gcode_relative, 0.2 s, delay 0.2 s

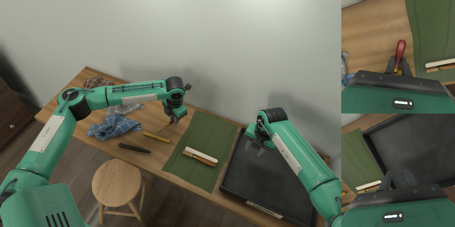R 667 -293 105, 0 0 -100, -16 -99 0, 40. L 683 62 66, 0 0 -100, -40 -92 0, 19. Base. Camera 133 -191 927, 53 26 -80, 44 -90 0

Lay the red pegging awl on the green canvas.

T2 G91 G1 X-6.3 Y-16.9 Z1.7 A0.0 B0.0 C-7.1 S0.3
